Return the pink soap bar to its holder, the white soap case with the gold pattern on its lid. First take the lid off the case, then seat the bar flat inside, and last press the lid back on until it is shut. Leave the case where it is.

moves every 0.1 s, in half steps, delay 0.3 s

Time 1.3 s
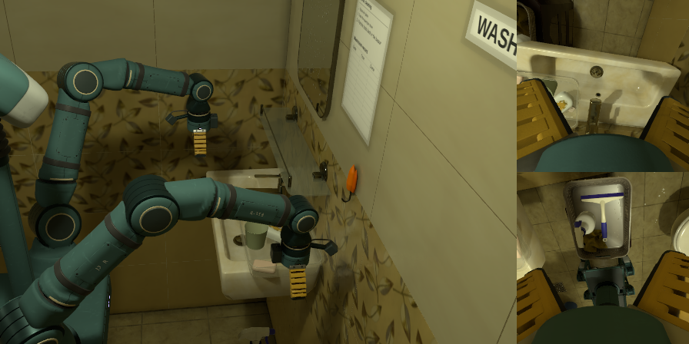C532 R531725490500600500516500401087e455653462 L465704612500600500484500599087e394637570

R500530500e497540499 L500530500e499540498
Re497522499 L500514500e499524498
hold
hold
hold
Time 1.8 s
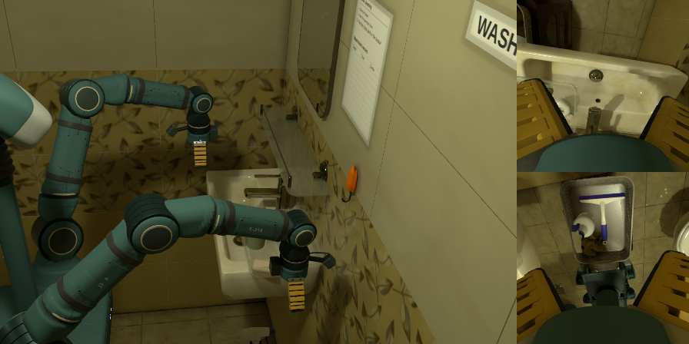C532 R531733490500600500516500401087e455662461 L465713612500600500484500599087e394646569

hold
R490500510512502501500 L513508491497476495500
R476496520525502500500 L525514480493450490500
R467494527534504500500 L534520470488432486500
R464494531538504502497 L539524467487424484500
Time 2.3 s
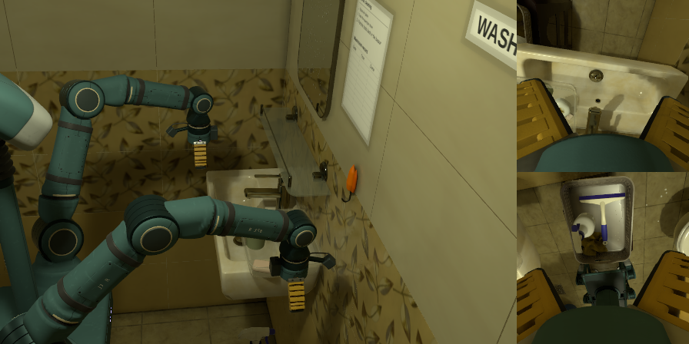C532 R531733491500600501516501401087e455663461 L465713612500600500483500599087e393647569

R463494532540504503500 L541524466488420482500
R464494531539504501500 L541524466488418482500
R464494531539504501500 L540522469488418482500
R463494532539504501500 L540524469488418482500
R463494529539504501500 L542524468488420482500
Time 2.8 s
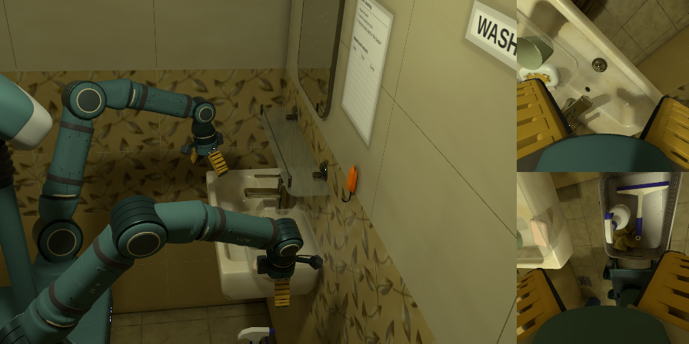C532 R523732498500595532512531406085e451657452 L474718604516599495428515568087e395647569

R462494530542504502497 L541524466485418481500
R463494532542504502500 L539522467479422482500
R464494531541504500500 L541522466474424482500
R464494531539504501500 L541524466468426483500
R464494531539504501497 L541524466463428481500
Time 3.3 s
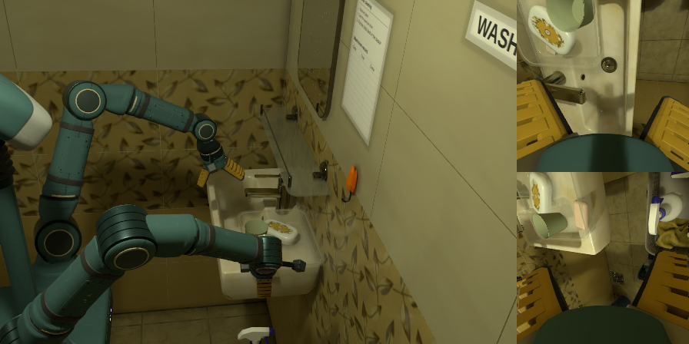C532 R513730506501578563508562422082e448653439 L485724595533594501406533501087e396646567

R463494532542504502500 L542524468459428479500
R463494532541502500500 L540522469461430478500
R464494531539502501500e521522468 L539524467461430478500
R464494531539504501500e524526473 L541524466459430479500
R463494532542504502500e528530476 L541524466456428478500
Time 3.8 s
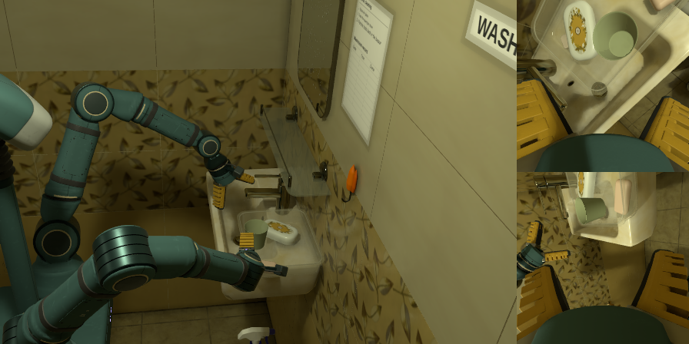C532 R502728515503548588505588452079e450656425 L497731586550587499439534429087e402647566

R463494532542504502496 L541522466459430479500
R464492531541504500500 L536520469464436481500
R464492531541504500500 L532518476471446484500
R464494531539504501500 L517512486481468490500
R463494532539504501500
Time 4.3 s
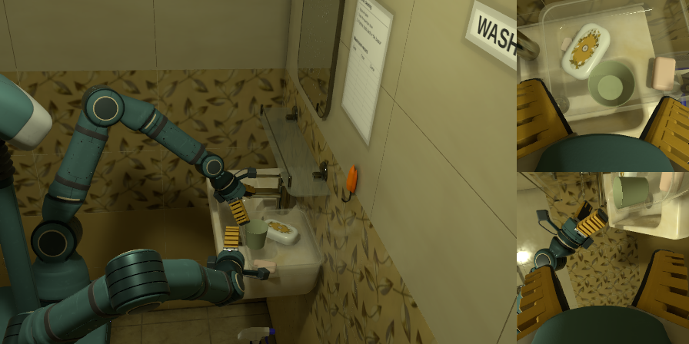C532 R494727523506518598503598482079e456662421 L506736578563578504493511401087e408648563

R465494528537504501500
R473494521530504502500
R484498513519502501500
R494500506507500501497
R498500501502500499500
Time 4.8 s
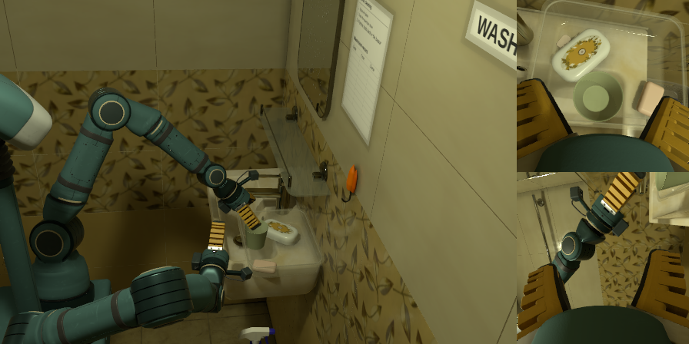C532 R485725530509485598502599515076e465673422 L509738576566574508513500401087e413648559

hold
hold
hold
L506514503499500510500
L512530505497500520500
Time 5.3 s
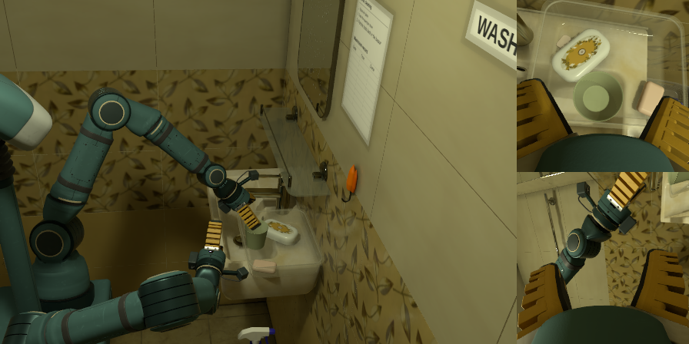C532 R483725531510479597502598521075e468676424 L509738576566574508512500401087e413648559

L515542506497498524500
L512542505498498522500e554518473
L508542502499500514500e543518483
L505540502
L502538504
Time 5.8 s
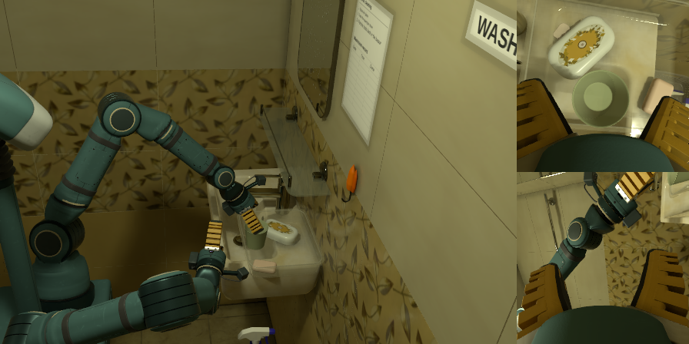C532 R484725531510479597502598521075e468676424 L512745577556582507513500401087e420650557

L501530502
L500516500
hold
hold
L500500500500500500475
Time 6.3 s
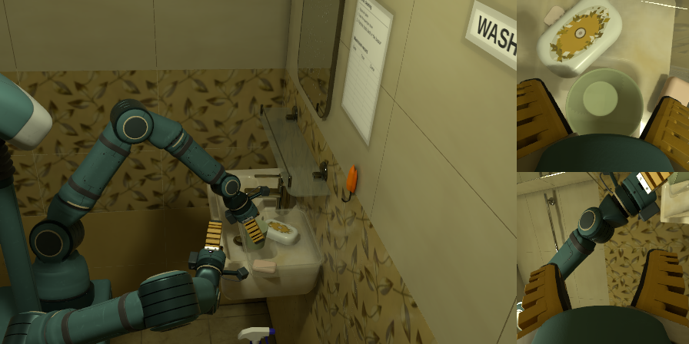C532 R483725531510479597502598521075e468676424 L513754577553585507513500401087e428655556

hold
hold
hold
hold
hold
hold
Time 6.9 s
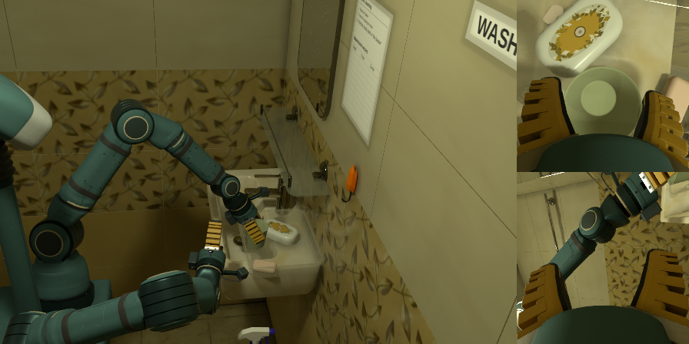C532 R483725531510479597502598521075e468676424 L513754577553585507513500401067e428655556

hold
L501500493
L503500485
L505500479
L504500478
L503500480
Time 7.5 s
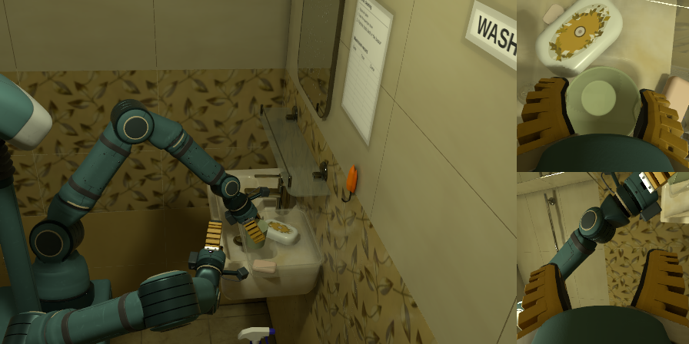C532 R483725531510479597502598521075e468676424 L513754577553585507513500401065e428654555

L502500483500500500516
hold
hold
L500500500
hold
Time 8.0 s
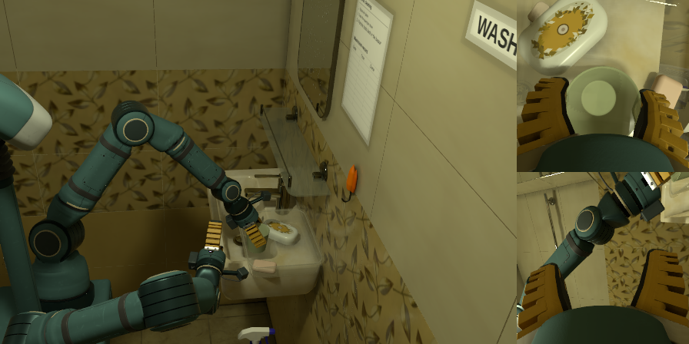C532 R483725531510479597502598521075e468676424 L514754572553585507513500401068e429654552

hold
L502482499
L505464502500500500497
L519460510498506501500
L535472522496514502489
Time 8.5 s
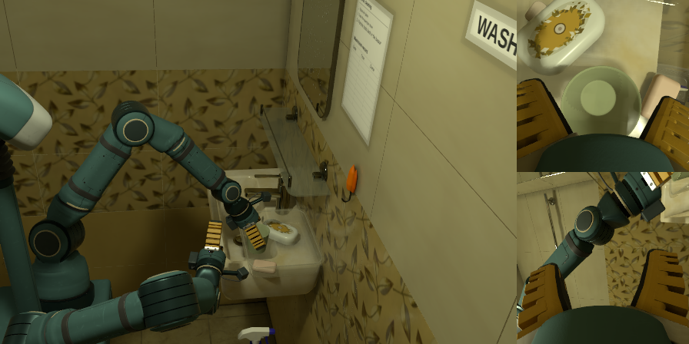C532 R483725531510479597502598521075e468676424 L513754571553585507513500401087e428653552

L553488539494524501500
L563500545493530499497
L557502547495538496500
L547504545498544492500
L536502546500548487500
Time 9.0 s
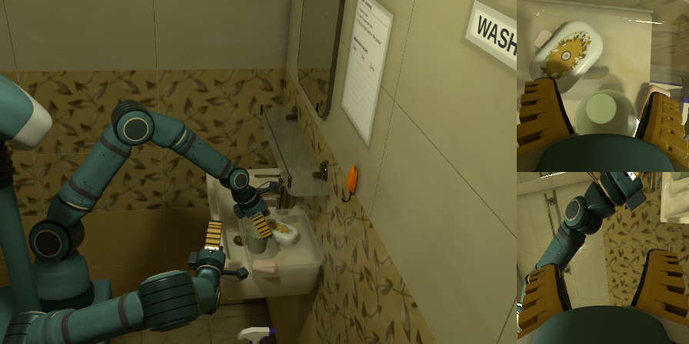C532 R483725531510479597502598521075e468676424 L522747577552585498500497400075e431658559

L527504542501548486500
L518508533501540486500
L514516522501530488500e504544546
L508522511499518494500
L504524503
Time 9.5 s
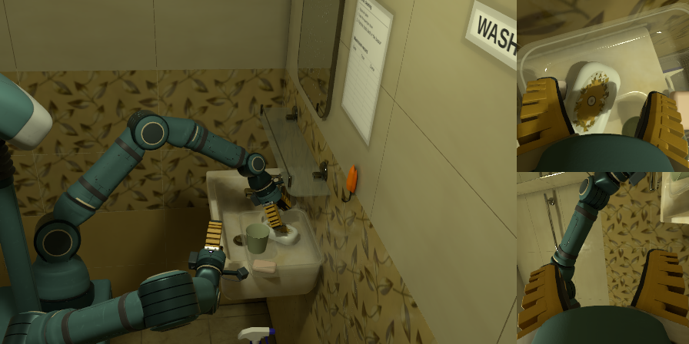C532 R483725531510479597502598521075e468676424 L532748588554581476462498408075e435672575

L501518497
hold
hold
hold
L500508496
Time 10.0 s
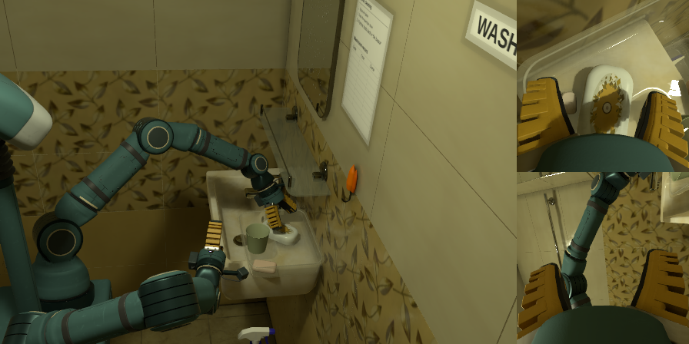C532 R483725531510479597502598521075e468676424 L534752590554579470452500412075e436677580

L498518492
L497528490
L497530490
L499530494
L498528496
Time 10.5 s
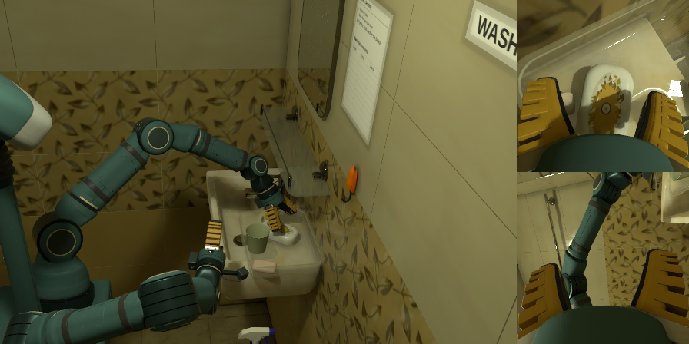C532 R483725531510479597502598521075e468676424 L534754589554579470452500412075e436677580

L498524496
L498520496
hold
hold
hold
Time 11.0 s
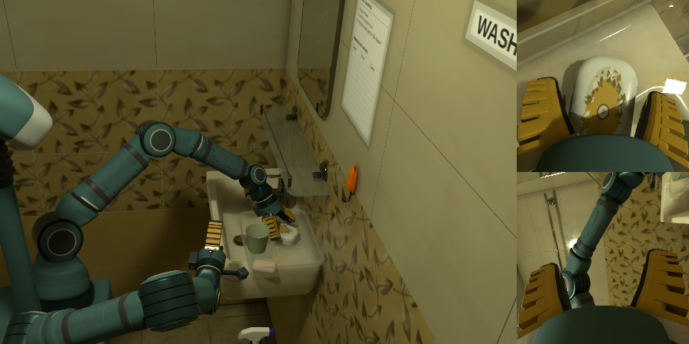C532 R483725531510479597502598521075e468676424 L533762587554579470452500412075e437680581

L500500500500500500460
hold
hold
hold
hold
hold
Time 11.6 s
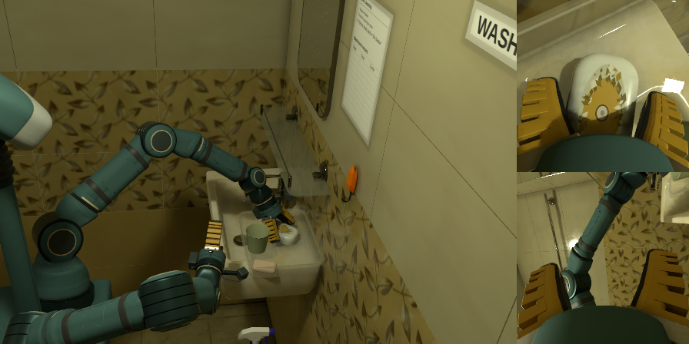C532 R483725531510479597502598521075e468676424 L533763587554579470452500412075e437681581

hold
hold
L500498500
L500492500
L500486500
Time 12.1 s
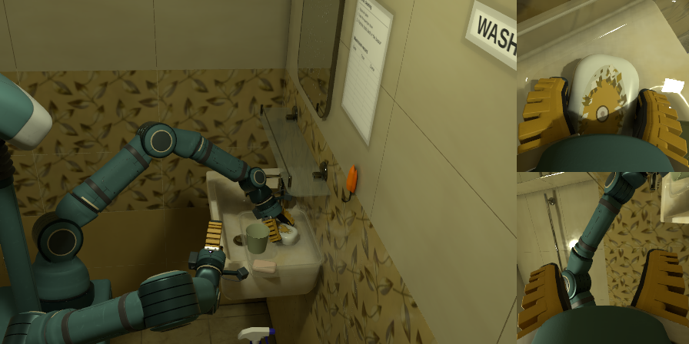C532 R483725531510479597502598521075e468676424 L533763587554579470452500412066e437681581

L500484500
L500484500
hold
L500496500
hold
